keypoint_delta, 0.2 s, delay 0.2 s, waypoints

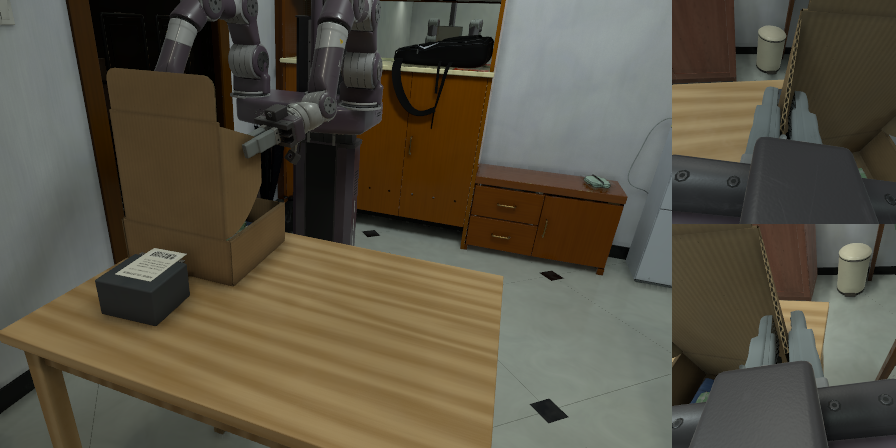R -442 230 964, -5 27 -96, -100 0 5, 13. L -167 226 859, -61 25 -75, -78 0 63, 12. Base. Camera 510, 2 41 91, 100 -4 0

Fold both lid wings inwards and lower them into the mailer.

R542499493446502502457501514 L464500523542500464542500480 B500500500
